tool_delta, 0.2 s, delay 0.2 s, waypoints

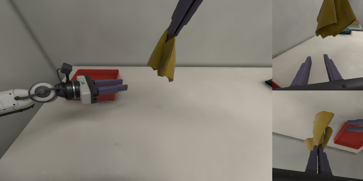R 109 98 346, -8 83 55, -99 0 -14, 4. L -61 311 345, 85 27 45, 50 -13 -86, 40. Base. Head 0 45. Camera 1305, 0 71 71, 100 0 0

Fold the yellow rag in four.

R500500500500500500502 L497498556491522508504 B500500500 E500500
